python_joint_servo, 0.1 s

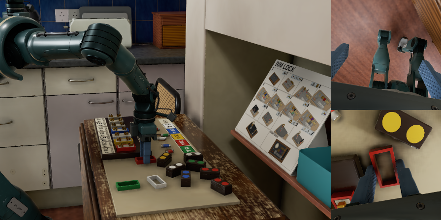R joints 17 99 -52 113 85 -55 56, 289 -477 775, 0 0 -100, -60 -80 0, 31. L joints 121 50 -89 126 -59 98 -102, 311 167 1076, 0 0 -100, 0 -100 0, 110. Torso joints 346. Base. Camera -701 -1288 1294, 77 57 -27, 60 -80 1
right.servo_j([0.294, 1.735, -0.902, 1.970, 1.477, -0.955, 0.982])
right.gripper.move(0.031)
left.servo_j([2.113, 0.872, -1.551, 2.195, -1.029, 1.709, -1.774])
left.gripper.move(0.110)
torso.move(0.346)
base.move(0.000, 0.000, 0.000)

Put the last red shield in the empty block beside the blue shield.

right.servo_j([0.303, 1.758, -0.894, 1.985, 1.499, -0.965, 0.976])
right.gripper.move(0.029)
left.servo_j([2.113, 0.873, -1.551, 2.196, -1.029, 1.709, -1.774])
